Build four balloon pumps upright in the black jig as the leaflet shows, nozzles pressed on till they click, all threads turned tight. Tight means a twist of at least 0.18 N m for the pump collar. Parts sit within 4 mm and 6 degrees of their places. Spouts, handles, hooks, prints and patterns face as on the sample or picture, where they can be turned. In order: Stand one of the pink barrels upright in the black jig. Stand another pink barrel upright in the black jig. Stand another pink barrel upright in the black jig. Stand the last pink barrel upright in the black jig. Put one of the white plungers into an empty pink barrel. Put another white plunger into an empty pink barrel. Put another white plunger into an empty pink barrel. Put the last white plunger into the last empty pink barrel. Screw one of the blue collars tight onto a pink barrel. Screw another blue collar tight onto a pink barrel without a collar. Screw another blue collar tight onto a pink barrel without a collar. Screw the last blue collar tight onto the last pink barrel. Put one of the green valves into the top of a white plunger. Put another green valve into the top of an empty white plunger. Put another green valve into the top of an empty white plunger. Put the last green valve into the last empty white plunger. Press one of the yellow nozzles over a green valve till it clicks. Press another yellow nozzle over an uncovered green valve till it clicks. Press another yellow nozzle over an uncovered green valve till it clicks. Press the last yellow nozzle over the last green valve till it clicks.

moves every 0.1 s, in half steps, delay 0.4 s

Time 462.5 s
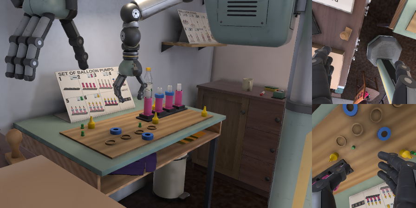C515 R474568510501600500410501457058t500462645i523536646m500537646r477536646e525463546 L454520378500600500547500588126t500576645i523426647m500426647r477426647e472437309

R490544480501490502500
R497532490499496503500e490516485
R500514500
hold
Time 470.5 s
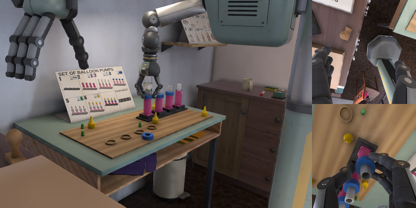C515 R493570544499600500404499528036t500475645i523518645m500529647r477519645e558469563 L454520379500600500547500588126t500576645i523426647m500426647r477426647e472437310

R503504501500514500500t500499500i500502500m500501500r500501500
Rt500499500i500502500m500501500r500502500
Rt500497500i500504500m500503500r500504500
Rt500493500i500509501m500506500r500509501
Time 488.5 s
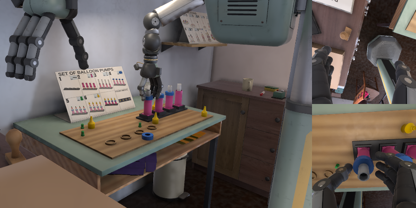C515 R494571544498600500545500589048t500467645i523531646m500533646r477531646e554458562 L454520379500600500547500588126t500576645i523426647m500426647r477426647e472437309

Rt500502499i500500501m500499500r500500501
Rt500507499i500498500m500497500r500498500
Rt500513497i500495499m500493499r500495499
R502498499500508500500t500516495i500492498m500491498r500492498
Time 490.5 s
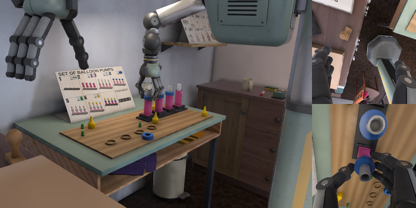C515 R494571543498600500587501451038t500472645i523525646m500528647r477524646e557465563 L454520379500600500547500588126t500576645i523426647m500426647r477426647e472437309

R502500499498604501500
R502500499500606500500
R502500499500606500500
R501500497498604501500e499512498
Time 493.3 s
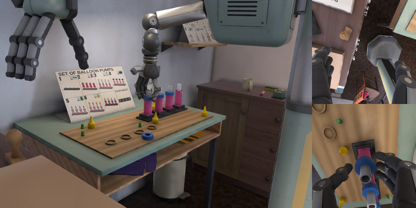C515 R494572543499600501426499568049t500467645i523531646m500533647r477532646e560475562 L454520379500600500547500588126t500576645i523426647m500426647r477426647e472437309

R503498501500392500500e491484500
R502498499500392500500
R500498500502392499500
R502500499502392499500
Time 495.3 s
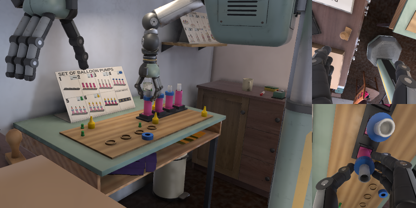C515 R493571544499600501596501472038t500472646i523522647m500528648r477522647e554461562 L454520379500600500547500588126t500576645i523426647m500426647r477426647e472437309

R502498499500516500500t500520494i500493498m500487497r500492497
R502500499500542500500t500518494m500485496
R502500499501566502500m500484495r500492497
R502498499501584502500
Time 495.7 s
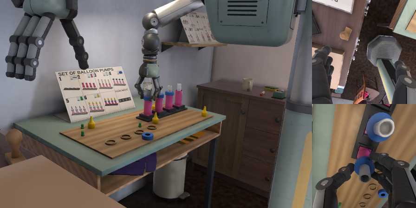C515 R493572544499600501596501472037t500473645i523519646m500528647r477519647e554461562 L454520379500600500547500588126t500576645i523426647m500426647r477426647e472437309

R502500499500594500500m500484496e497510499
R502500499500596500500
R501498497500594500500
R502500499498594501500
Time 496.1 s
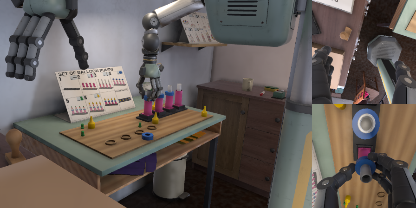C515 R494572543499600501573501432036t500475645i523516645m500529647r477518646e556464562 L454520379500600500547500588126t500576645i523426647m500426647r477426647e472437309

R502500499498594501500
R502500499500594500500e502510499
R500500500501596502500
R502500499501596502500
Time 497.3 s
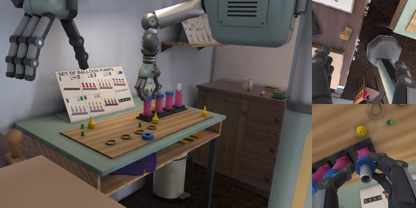C515 R493572543500600500411500454036t500475645i523516646m500529647r477518646e558471562 L454520379500600500547500588126t500576645i523426647m500426647r477426647e472437309

R500500500500538500500t500513496
R500500500500538500500t500515495i500498499m500486496r500494498
R502500499500538500500t500516495i500497499m500485497r500493498e497500499
R502500499500540500500t500517494m500484496r500492497
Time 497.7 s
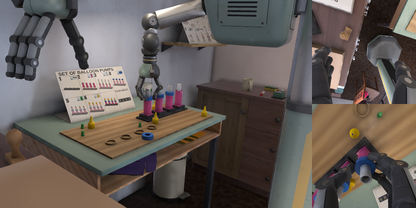C515 R494572543500600500401500486037t500474645i523516645m500529647r477518646e559472562 L454520379500600500547500588126t500576645i523426647m500426647r477426647e472437309

R502500499501540502500i500497499
R502500499501538502500
R502498499500532500500
R502498499500500500500
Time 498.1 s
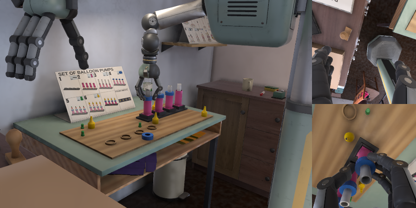C515 R493572543500600500401500511036t500475645i523516645m500529647r477518646e559473562 L454520379500600500547500588126t500576645i523426647m500426647r477426647e472437309

hold
hold
hold
hold
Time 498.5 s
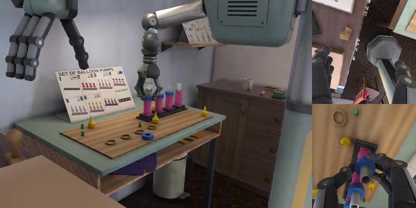C515 R493572543500600500406500533036t500475645i523514644m500529647r477519646e559474562 L454520379500600500547500588126t500576645i523426647m500426647r477426647e472437309

Rt500516495i500499500r500492498
Rt500508498m500493499r500496499
Rt500499500i500500499m500500501r500501500
Ri500501500m500501500
hold
Rt500499500i500502500m500501499r500501500
R502496499i500502500m500501500r500501500
R502484499500500500500t500495500i500508501m500505500r500506500
R501468497500498500500t500493500i500517501m500506499r500513500e499478503
R500446487500490500500i500515501m500504499r500513500e496452504
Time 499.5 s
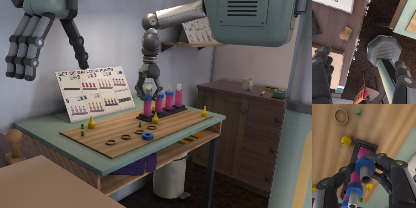C515 R493572543499600500404499528040t500473645i523515645m500531648r477520646e559474562 L454520379500600500547500588126t500576645i523426647m500426647r477426647e472437309

R502432472500480500500t500499500i500506501m500498499r500504500e493438504
R503442452500466500500t500498500i500504501m500501500r500502500e479440499
R503462434500450500500t500495500i500505501m500504500r500503500e470446493
R503490425500442500500t500494500i500507500r500505500e457464486
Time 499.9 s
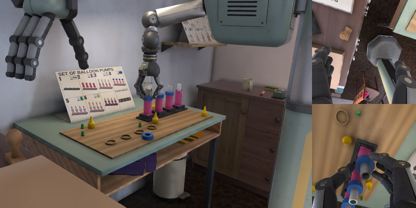C515 R493567543499600500404499527049t500469645i523526646m500535647r477528646e559468563 L454520379500600500547500588126t500576645i523426647m500426647r477426647e472437309

R504510422499442498500m500503500
R505524420499442498500i500503500m500501500
R504532422500442500500m500499500
R503536425500442500500m500498500
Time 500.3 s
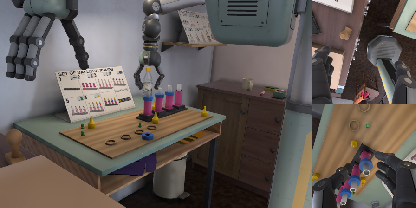C515 R494557531499600501400499497054t500465645i523533647m500537647r477533646e553457562 L454520379500600500547500588126t500576645i523426647m500426647r477426647e472437310

R504540427500444500500
R505542428498446501500
R505546428498446501500
R504552431500448500500
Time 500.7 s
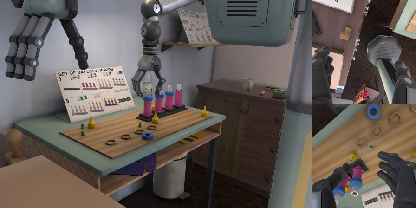C515 R494562516499600500409500458059t500462645i523537647m500539647r477536646e545459558 L454520379500600500547500588126t500576645i523426647m500426647r477426647e472437310

R503552438500454500500
R504552449500462500500
R502548463498472501500
R503538479498484501500
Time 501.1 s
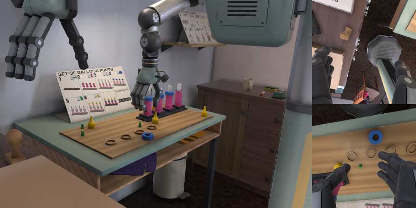C515 R495571499499600500435500424058t500462645i523537647m500537647r477536646e533466552 L454520379500600500547500588126t500576645i523426647m500426647r477426647e472437309

R503526492501492502500
R502514499
hold
hold
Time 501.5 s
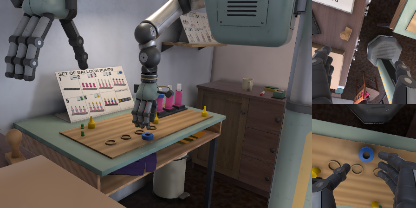C515 R495584487500600500461500408058t500462645i523537647m500537647r477536646e524475544 L454520378500600500547500588126t500576645i523426647m500426647r477426647e472437309

hold
R506506499
R508514498497500499500
R507520501
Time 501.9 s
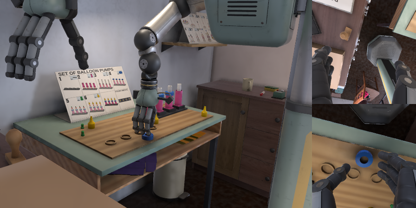C515 R495587487499600500463500407058t500462645i523537647m500537647r477536646e524476543 L454520378500600500547500588126t500576645i523426647m500426647r477426647e472437309

R504522503t500502500i500498500m500498500r500498500
R503520501t500505500i500495500m500495500r500495500
R502514499t500509500i500491500m500492500r500492500
Rt500511500i500489500m500489500r500489500
Rt500512500i500488500m500488500r500488500
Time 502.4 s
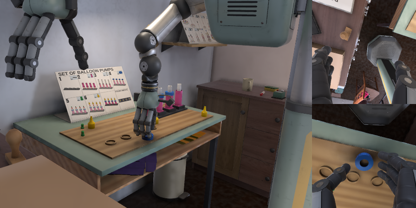C515 R496590486500600499463499407058t500462645i523537647m500537647r477536646e524478543 L454520378500600500547500588126t500576645i523426647m500426647r477426647e472437309

Rt500512500i500488500m500488500r500488500
Rt500502499i500501500m500499499r500501500
R503500501t500506497i500501499m500496498r500502499
Rt500510496i500500499m500493497r500501499
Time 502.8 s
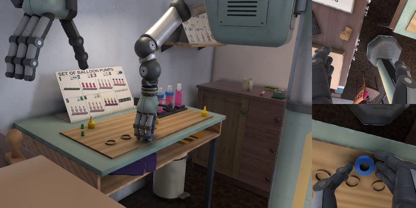C515 R496593486500600499463499407044t500469645i523529647m500530647r477529646e524481542 L454520378500600500547500588126t500576645i523426647m500426647r477426647e472437309

Rt500511497i500497499m500492498r500498499
Rt500511497i500495499m500488498r500495499
Rm500487497
Ri500497499m500486497
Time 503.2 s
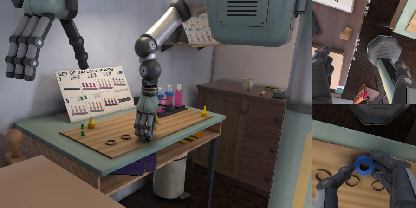C515 R496593486500600499463499407038t500473645i523523647m500528647r477523646e524481542 L454520378500600500547500588126t500576645i523426647m500426647r477426647e472437309

Rt500511497i500497499m500485496r500497499
hold
R501496502
R502482504
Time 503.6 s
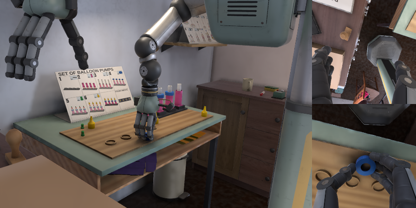C515 R496593486500600499463499407037t500475644i523520645m500530647r477520645e524481542 L454520378500600500547500588126t500576645i523426647m500426647r477426647e472437309

R504464507500496500500e500470509
R510444520500488500500
R515430535500480500500
R519426553500472500500
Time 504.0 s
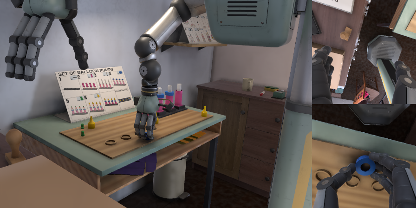C515 R496592487500600499463499407036t500475644i523519645m500529647r477519645e524480542 L454520378500600500547500588126t500576645i523426647m500426647r477426647e472437309

R524432566500464500500
R527442573500458500500
R529450577500456500500
R529458577500456500500e572456533
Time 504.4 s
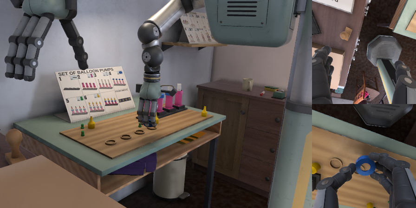C515 R498579492500600499474499403036t500475644i523519645m500529647r477519645e528472547 L454520378500600500547500588126t500576645i523426647m500426647r477426647e472437309

R529460582500454500500
R529464582500452500500
R532468582500452500500
R530470583500452500500
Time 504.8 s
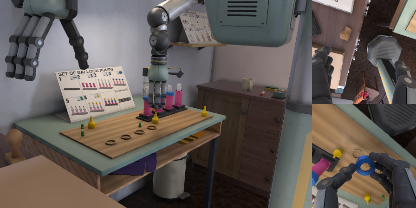C515 R503567509499600499506499400036t500475644i523519645m500529647r477519645e543460557 L454520379500600500547500588126t500576645i523426647m500426647r477426647e472437309

R531472585500452500500
R530476583502452499500e566486507
R529476586503450501500e562488503
R531476585500450500500
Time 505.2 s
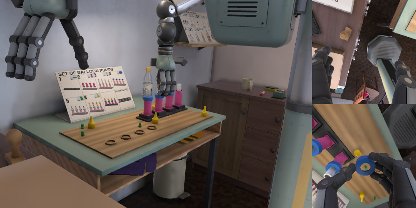C515 R510560527499600499541499409036t500475644i523519645m500529647r477519645e561453563 L454520379500600500547500588126t500576645i523426647m500426647r477426647e472437309

R533478584500450500500
R531480585501450502500
R531484585503450501500
R532488587502448499500
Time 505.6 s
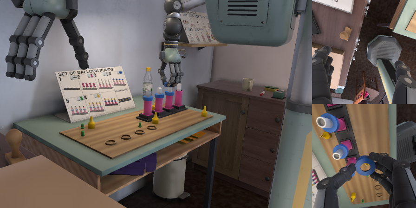C515 R517554549500600499574499433036t500475644i523519645m500529647r477519645e582451565 L454520379500600500547500588126t500576645i523426647m500426647r477426647e472437310

R530490588502448499500
R529500586503450501500
R528510580501452502500
R525522564500462500500
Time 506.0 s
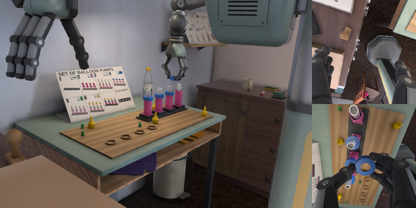C515 R522551565500600499592500460036t500475644i523519645m500529647r477519645e590452565 L454520379500600500547500588126t500576645i523426647m500426647r477426647e472437310

R518532545502474499500e493518504
R510530524503484501500
R506522508
R503510501
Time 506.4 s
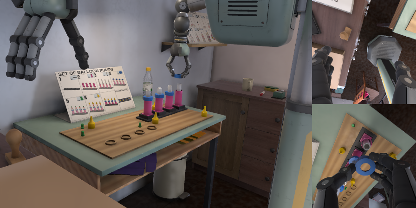C515 R529553585500600499600500498036t500475644i523519645m500529647r477519645e594454564 L454520379500600500547500588126t500576645i523426647m500426647r477426647e472437310

R501502497
hold
hold
hold
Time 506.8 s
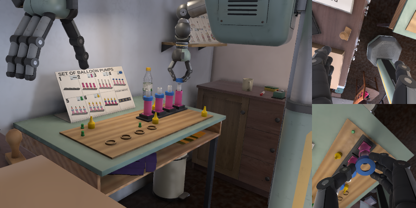C515 R530558589499600499600501505036t500475644i523519645m500529647r477519645e594456565 L454520379500600500547500588126t500576645i523426647m500426647r477426647e472437310

hold
hold
R501498497
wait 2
R500504500
R500512500502498499500
R502516499
R502516499
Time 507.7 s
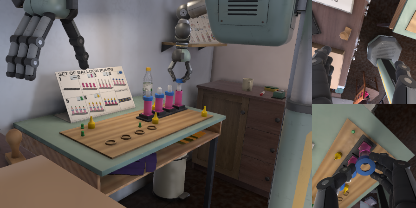C515 R530558588499600500600501505036t500475644i523519645m500529647r477519645e594456565 L454520379500600500547500588126t500576645i523426647m500426647r477426647e472437310

R502520499
R502524499e489514501
R501528497e489514501
R501528497e489514501
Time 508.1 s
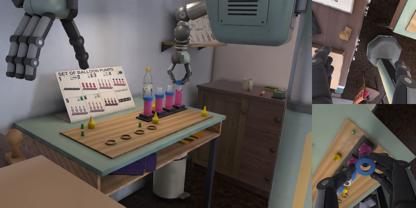C515 R530561588500600500600500506036t500475644i523519645m500529647r477519645e592457565 L454520379500600500547500588126t500576645i523426647m500426647r477426647e472437310

R502522499e491508500
R502514499
Rt500510497i500499500m500484496r500499500
hold
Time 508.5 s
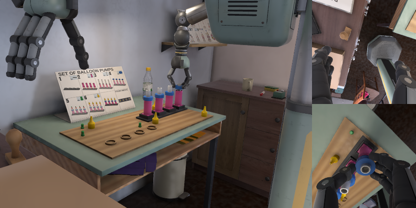C515 R530567588500600500600500506036t500475644i523519645m500529647r477519645e591459565 L454520379500600500547500588126t500576645i523426647m500426647r477426647e472437310

hold
R504504498500526500500
R504504498500556500500
R504502498498578501500
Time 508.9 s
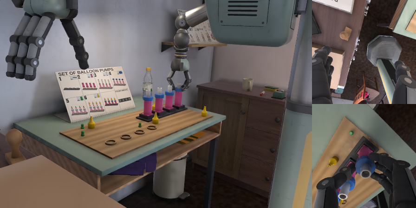C515 R530569588500600500600500506036t500475644i523519645m500529647r477519645e590460565 L454520379500600500547500588126t500576645i523426647m500426647r477426647e472437310

R505502497498594501500
R505504497500602500500
R504504498500604500500
R504502498500602500500e498502501
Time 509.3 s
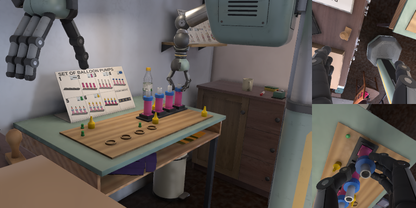C515 R530569589500600500598500478036t500475644i523519645m500529647r477519645e590461565 L454520379500600500547500588126t500576645i523426647m500426647r477426647e472437310

R504504498500602500500
R504504498501602502500
R505502497501604502500
R504502498500604500500
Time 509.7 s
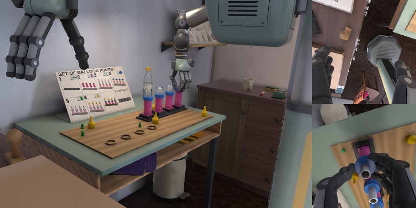C515 R530570589500600500556500417036t500475644i523518645m500529646r477519645e591463565 L454520379500600500547500588126t500576645i523426647m500426647r477426647e472437310

R504504498498604501500
R503504496500604500500e496502502
R503502496500602500500
R501502497500602500500
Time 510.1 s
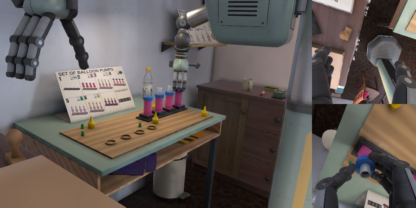C515 R530569589499600501482501402036t500475644i523518645m500529646r477519645e592464565 L454520379500600500547500588126t500576645i523426647m500426647r477426647e472437310

R502504499500604500500
R502504499500604500500
R502502499500602500500e497500499
R501502497500604500500
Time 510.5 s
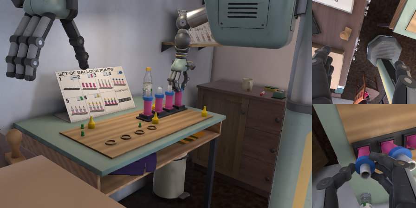C515 R531570589499600501419500442036t500475644i523518645m500529646r477519645e592464565 L454520379500600500547500588126t500576645i523426647m500426647r477426647e472437310

R501502497501602502500
R502502499501602502500
R502502499500602500500
R502504499500604500500
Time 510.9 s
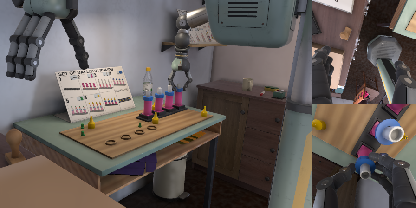C515 R531570589500600501401500516036t500475644i523518645m500529646r477519645e592465565 L454520379500600500547500588126t500576645i523426647m500426647r477426647e472437310

R502502499500600500500t500508498m500489498e492500502
R502502499500586500500t500503499m500496499
R500502500500566500500t500499500i500501500m500501500r500501500
R503502501500538500500
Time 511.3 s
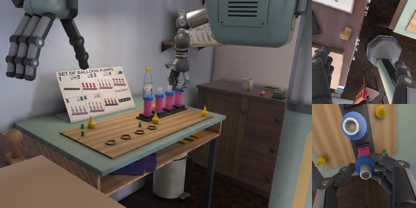C515 R530570589500600501440499580036t500475644i523518645m500529646r477519645e593467565 L454520379500600500547500588126t500576645i523426647m500426647r477426647e472437310

Rt500499500i500502500m500501500r500502500
Ri500502500m500501500r500502500
Rt500497500i500504500m500503500r500504500
Rt500493500i500509501m500506500r500509501
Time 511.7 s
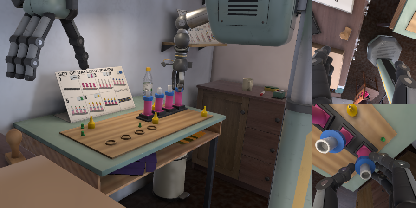C515 R530570589500600501494499600039t500473644i523518645m500530646r477519645e592467565 L454520379500600500547500588126t500576645i523426647m500426647r477426647e472437310

Rt500492500i500510501m500504500r500509501
R502500499500480500500i500509501m500502500r500508501
R503498496500452500500t500498500m500499500
R503498496500424500500m500498501
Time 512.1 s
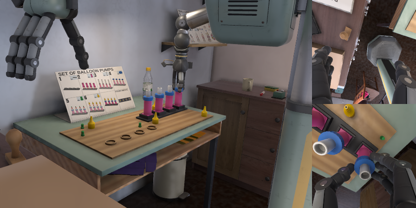C515 R531570589500600500496500600043t500471644i523521645m500532646r477522645e592467565 L454520379500600500547500588126t500576645i523426647m500426647r477426647e472437310

R502498499500406500500m500498500
R502498499498398501500m500498500r500501501
R502498499498394501500e495492503
R502498499500396500500
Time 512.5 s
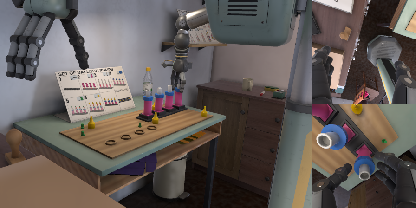C515 R531570589500600501463500593051t500465644i523531646m500534647r477531646e593467565 L454520379500600500547500588126t500576645i523426647m500426647r477426647e472437310

R499496498500396500500
R501498497499396498500
R502498499499394498500
R502498499500394500500
